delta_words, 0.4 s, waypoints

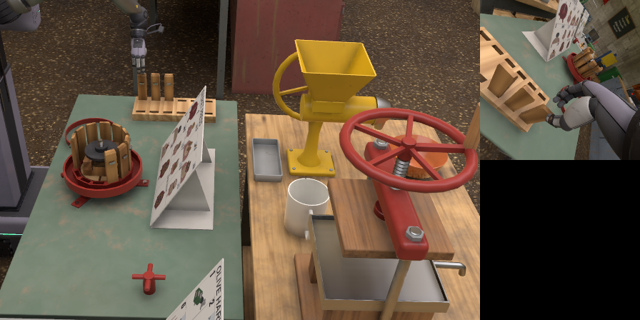R -310 1060 1943, 0 100 0, 4 0 -100, 23, tips 12 21 105, 19 58 106, 5 57 105, -8 34 55. Base. Camera 1225, 4 60 80, 100 -6 0

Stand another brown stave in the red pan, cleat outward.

R down 28 close 7t500503500i500496500m500497500r500500500 B500500500
